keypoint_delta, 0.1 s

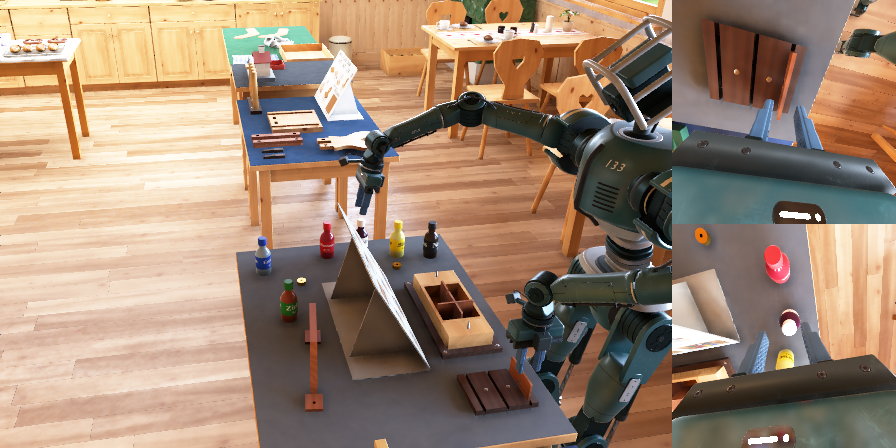R 86 889 1764, -20 98 -5, -21 1 98, 46. L 443 968 1134, 0 100 0, 98 0 20, 30. Base. Camera 1904, 1 47 88, 100 -1 0

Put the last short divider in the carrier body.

R500500500 L498506501501500500501500500
